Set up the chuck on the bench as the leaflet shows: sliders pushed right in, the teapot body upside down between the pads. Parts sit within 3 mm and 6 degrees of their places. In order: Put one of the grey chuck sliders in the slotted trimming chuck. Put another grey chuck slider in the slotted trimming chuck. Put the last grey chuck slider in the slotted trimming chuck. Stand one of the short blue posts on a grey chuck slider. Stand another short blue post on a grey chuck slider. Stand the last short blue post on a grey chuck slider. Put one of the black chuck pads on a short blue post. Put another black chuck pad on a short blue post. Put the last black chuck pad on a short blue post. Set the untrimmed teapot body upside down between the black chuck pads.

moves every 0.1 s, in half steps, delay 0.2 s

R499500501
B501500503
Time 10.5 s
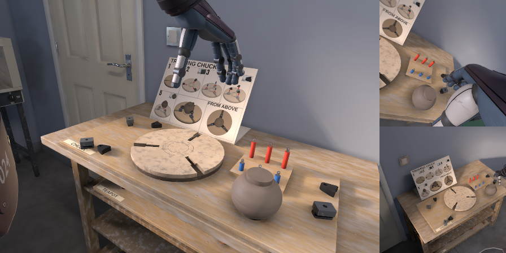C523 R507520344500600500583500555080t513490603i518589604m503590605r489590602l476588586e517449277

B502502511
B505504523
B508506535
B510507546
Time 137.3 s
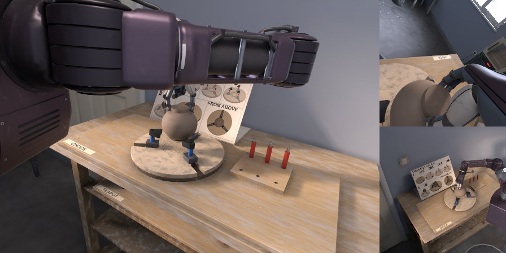C523 R496556415500600502400500505049t513509605i520570605m505571605r491536547l482535542e543511355

R494520494
R495510496
R496500498502500499500
hold
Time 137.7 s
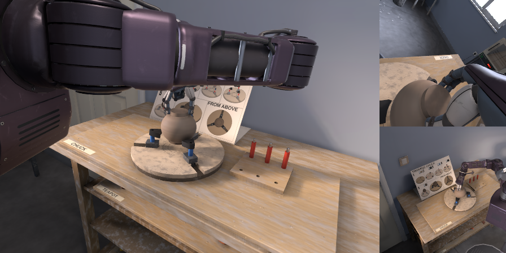C523 R495559415499600502400499504049t513509605i520570605m505571605r491536547l482535542e543513355

hold
hold
hold
R496496498
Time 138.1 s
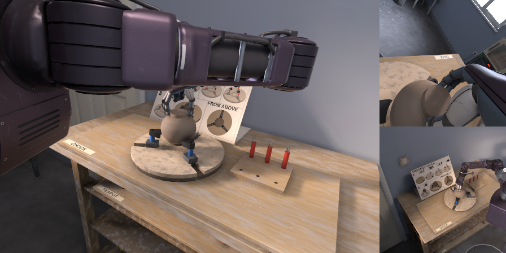C523 R495560415499600503400499504049t513509605i520570605m505571605r491536547l482535542e543513354

R497496495
hold
hold
hold
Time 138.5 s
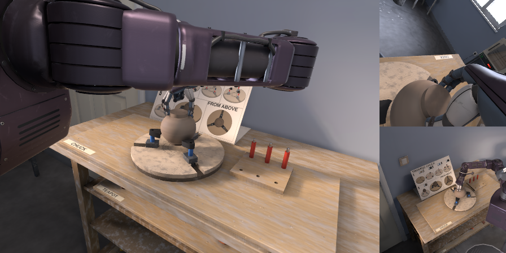C523 R495560415499600503400499504049t513509605i520570605m505571605r491536547l482535542e543513354

R496504500
R496510500
R496514500502500499500
R497512499e500500500
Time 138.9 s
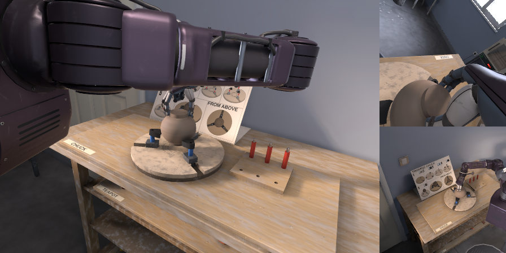C523 R495560415499600503400499504049t513509605i520570605m505571605r491536547l482535542e543513354

R498512497e500500500
R498510497e500502500
R497508499e500502500
R497506499
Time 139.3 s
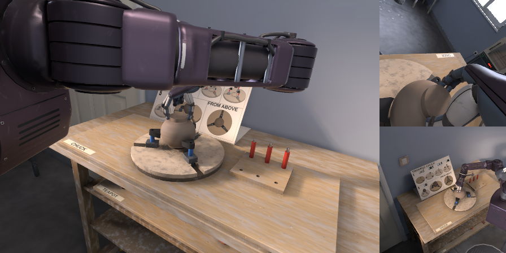C523 R495563415500600504400499504049t513509605i520570605m505571605r491536547l482535542e543514354

hold
hold
hold
R498500497t500512499i499494500m500494499
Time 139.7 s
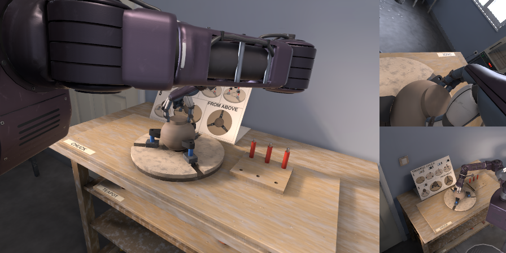C523 R495565415499600504400499504049t513509605i520570605m505571605r491536547l482535542e543514355

Rt500499500i500499500m500499500
Rt500498500i500502500m500502500
Rt500496500i500504500m500504500
Rt500490500i500511500m500511500r500500501l500500501
Rt500490500i500509500m500509500r500498505l501497503
Rt500494500i500505500m500505500r500499504l500499503
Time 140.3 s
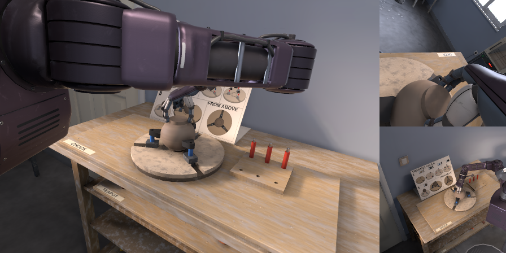C523 R495565415499600504400499504056t512505605i520574606m505574605r491536547l482535543e543514354

Rt500499500r500498504l500498505
Rt500501500r500500504
Rt500501500r500500504l501499503
R497486499
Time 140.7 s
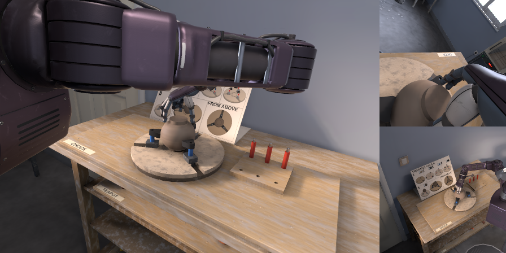C523 R495565415499600504400499504071t512497605i520581606m505581605r491534552l481533547e543514354

R497464499l501500501
R479454501500502500500r500500501l500500501
R446462504498508501500
R414478507497510499500
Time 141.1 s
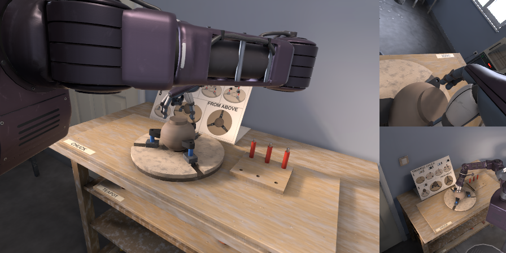C523 R495561415500600504400499504070t512498605i520581606m505581605r491534555l482532549e543513354

R395490510497512499500e476488544
R392510509497514499500
R398534507497514499500
R409554505498512501500
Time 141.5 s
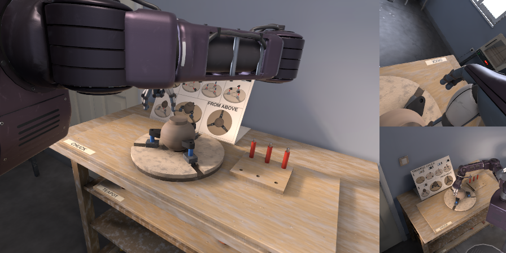C523 R477557416500600502401500511070t512498605i520581606m505581605r491534555l482532550e540511361

R421566505498510501500
R438568503
R459558502500504500500
R478540499
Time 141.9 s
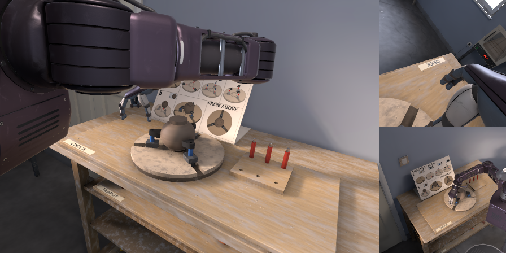C523 R460569418500600500402500519070t512498605i520581606m505581605r491534555l482532550e532514371

R492518498
hold
hold
hold
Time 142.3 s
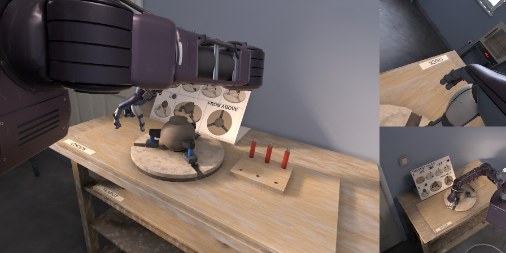C523 R456576418500600500402500521070t512498605i520581606m505581605r491534555l482532550e528519374

R497520499e497504502
R497540499
R497552499
R499550498
R506536498
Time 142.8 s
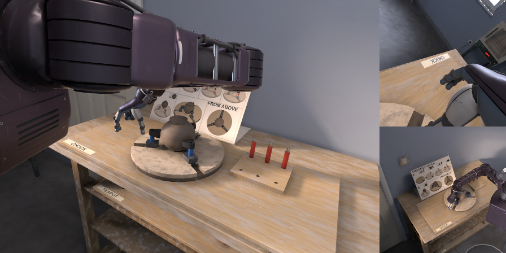C523 R456579418500600500402500521070t512498605i520581606m505581605r491534555l482532550e528520374

R511516498
R511504498
hold
R499498498500502500500
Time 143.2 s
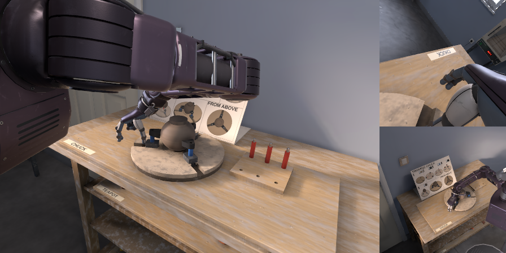C523 R458587418500600500402500520070t512498605i520581606m505581605r491534555l482532550e528525373

hold
hold
hold
R493484500
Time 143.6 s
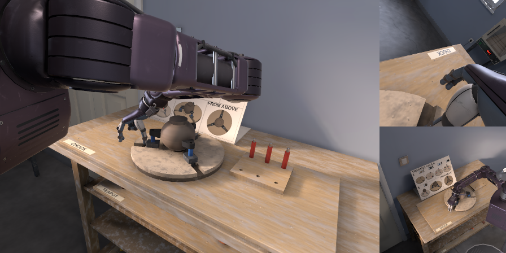C523 R458587418500600500402500521069t512499605i520581606m505581605r491534555l482532550e528525372

R488464500
R488434500
R492410498e509448504
R496398498e512442500
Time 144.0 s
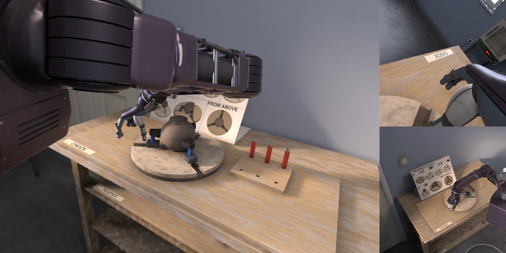C523 R457580418500600500402500521070t512498605i520581606m505581605r491534555l482532550e528521373

R499398498e509444499
R499412498
R496434498
R497462499
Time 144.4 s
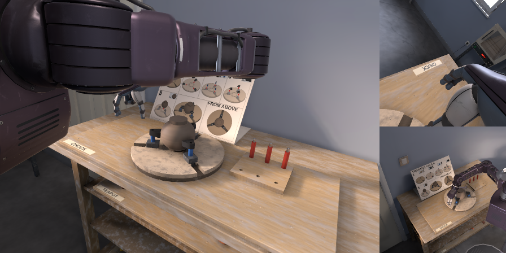C523 R457562418500600500402500521070t512498605i520581606m505581605r491534555l482532550e530513373

hold
hold
hold
hold
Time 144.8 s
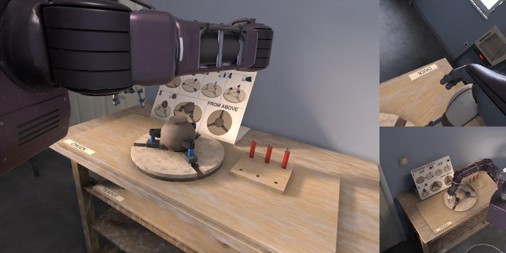C523 R457556418500600500402500521070t512498605i520581606m505581605r491534555l482532550e530508373

hold
hold
hold
R497500499
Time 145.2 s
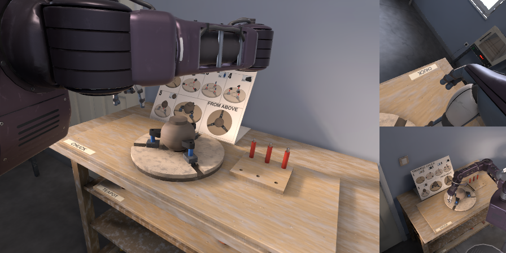C523 R457556418500600500402500521070t512498605i520581606m505581605r491534555l482532550e530508373

hold
hold
hold
hold
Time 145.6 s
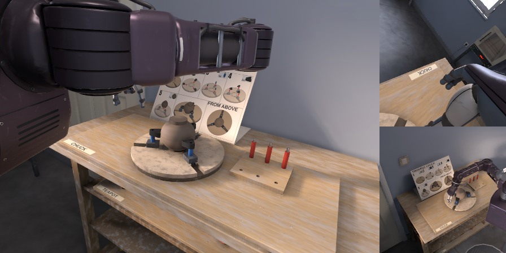C523 R457556418500600500402500521070t512498605i520581606m505581605r491534555l482532550e530508373

done
